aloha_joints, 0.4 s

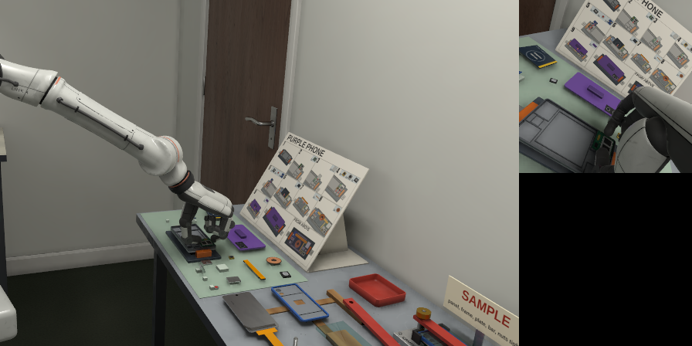R joints 23 9 111 14 27 -33, 637 -184 809, 3 4 -100, 97 -23 2, 13, tips 24 41 154, 25 87 157, 9 63 92, -15 60 82, -31 59 74. Torso joints 308. Base. Camera -102 -1286 1395, 61 75 -28, 79 -61 8
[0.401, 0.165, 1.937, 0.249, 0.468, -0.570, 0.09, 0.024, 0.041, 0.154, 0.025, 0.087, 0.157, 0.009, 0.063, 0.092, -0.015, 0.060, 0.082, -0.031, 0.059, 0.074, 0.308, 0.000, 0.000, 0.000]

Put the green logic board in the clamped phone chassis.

[0.402, 0.163, 1.942, 0.271, 0.463, -0.585, 0.00, 0.025, 0.045, 0.153, 0.026, 0.084, 0.155, 0.009, 0.064, 0.092, -0.015, 0.060, 0.082, -0.030, 0.058, 0.074, 0.308, 0.000, 0.000, 0.000]
